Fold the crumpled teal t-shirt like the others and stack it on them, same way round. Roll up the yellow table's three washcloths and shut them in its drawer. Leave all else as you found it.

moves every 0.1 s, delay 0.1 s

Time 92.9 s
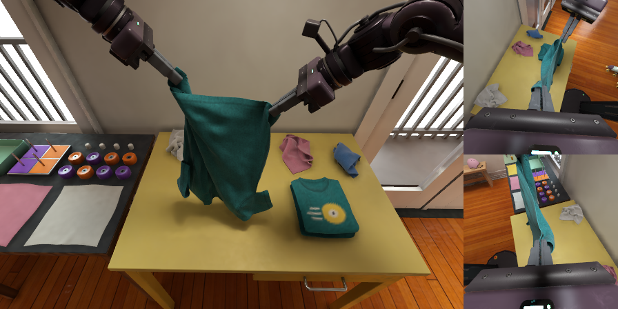C546 R525574352435575516521498598002e611531276 L473559356557581513522501402002e401522279 E500545

R510481501498493492500 L491502495499509503500e514484499
R509480501498493492500 L490502496499509503500e516484500
R509479500498492493500 L490501496499509504500
R509481499499493494500 L491501495499508503500
R506488499499496496500 L495501496500505502500
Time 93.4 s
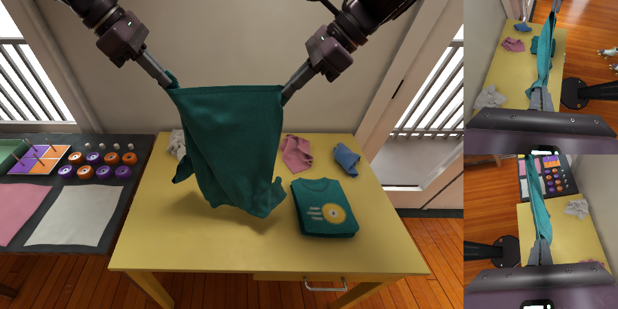C546 R530564353444582505508500600002e601520279 L468560354554584503506500400002e407515278 E500545

hold
R501500498500500499500
R501500498
hold
hold
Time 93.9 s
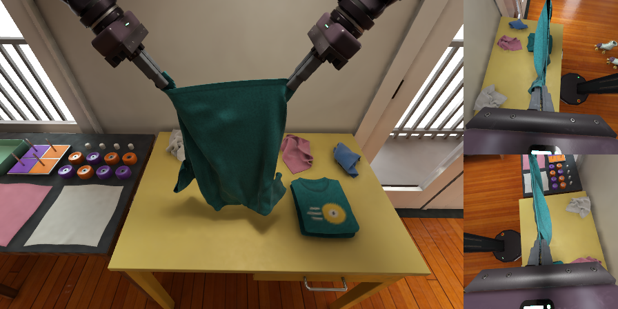C546 R532561353447585502505500600002e597516279 L467561354553585501502500400002e408513278 E500545

hold
hold
hold
hold
hold
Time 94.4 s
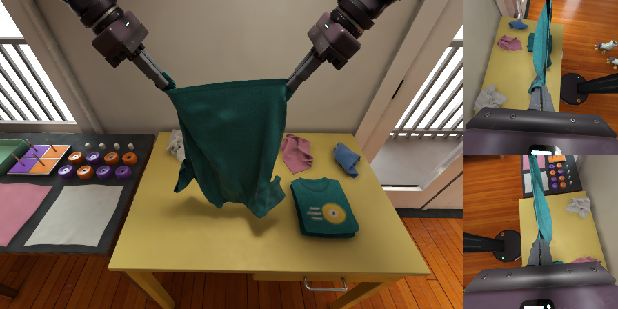C546 R532561353447585502505500600002e597516279 L467561354553585501502500400002e408513278 E500545

hold
hold
hold
hold
hold
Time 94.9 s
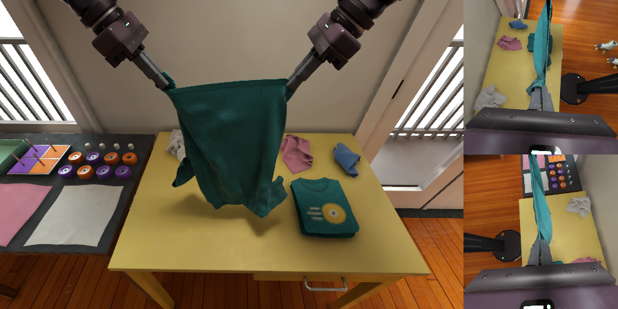C546 R532561353447585502505500600002e597516279 L467561354553585501502500400002e408513278 E500545

hold
hold
hold
hold
hold
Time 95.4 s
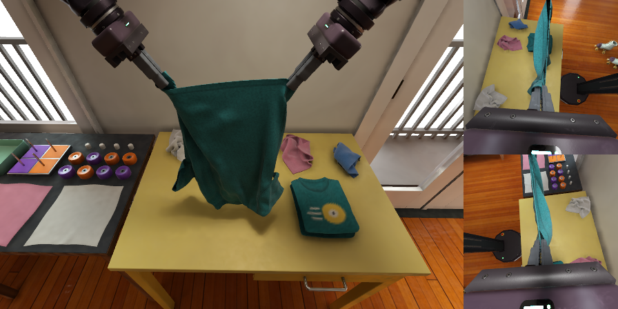C546 R532561353447585502505500600002e597516279 L467561354553585501502500400002e408513278 E500545

hold
hold
hold
hold
hold
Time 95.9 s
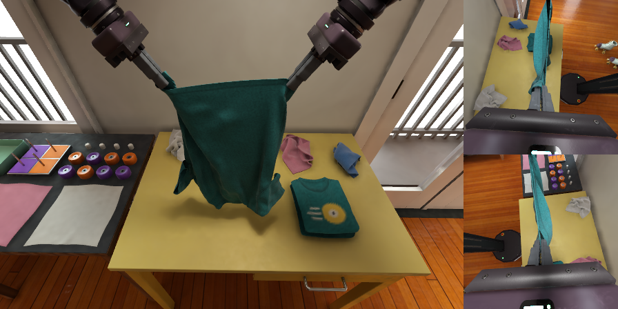C546 R532561353447585502505500600002e597516279 L467561354553585501502500400002e408513278 E500545

hold
hold
hold
hold
hold
